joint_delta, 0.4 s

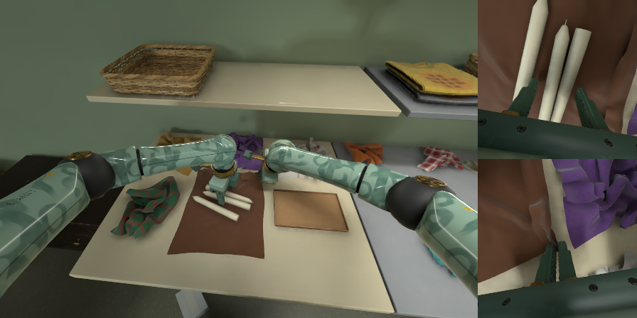R joints 71 14 -90 67 69 -60 -14, 604 -33 852, 42 21 -88, 90 1 43, 6. L joints 72 20 -88 79 98 -95 -17, 497 89 854, 0 0 -100, 96 -27 0, 58. Torso joints 367. Base. Head 6 46. Camera 136 8 1405, 69 7 -72, 10 -100 0

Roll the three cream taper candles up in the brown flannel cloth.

R500502501502502501498501 L481490499475476522481500
